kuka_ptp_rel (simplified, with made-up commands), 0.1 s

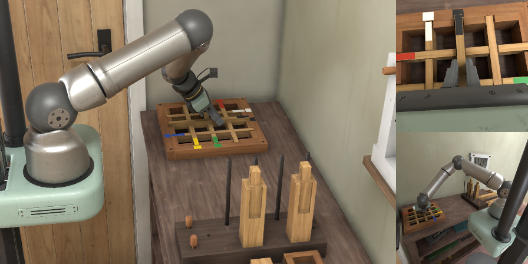R joints -17 69 47 99 -112 63 -55, 504 411 39, 62 0 -79, 1 -100 0, 12. Torso joints 585. Base. Camera 157 -1336 1041, 14 85 -51, 99 -15 1

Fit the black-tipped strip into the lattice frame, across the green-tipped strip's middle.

PTP_REL {A1 -0.09, A2 0.22, A3 -0.17, A4 -0.11, A5 -0.20, A6 -0.07, A7 0.17}
GRIP(0.4)
